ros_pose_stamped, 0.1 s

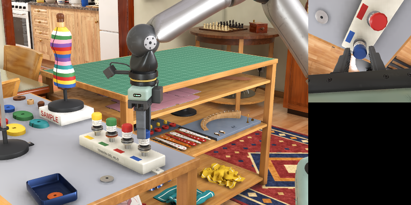R 514 138 96, 0 0 -100, 5 -100 0, 37. Base. Camera 207 1084 465, 27 -92 -29, -96 -28 0
pose: {position: {x: 0.5143, y: 0.1379, z: 0.0959}, orientation: {x: 1.000, y: 0.026, z: 0.001, w: 0.002}}
gripper: {position: 0.0366}
base: {forward: 0.0000, left: 0.0000, turn_left: 0.000}

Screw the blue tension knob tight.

pose: {position: {x: 0.5143, y: 0.1375, z: 0.0954}, orientation: {x: 1.000, y: 0.022, z: 0.001, w: 0.002}}
gripper: {position: 0.0000}
base: {forward: 0.0000, left: 0.0001, turn_left: 0.000}
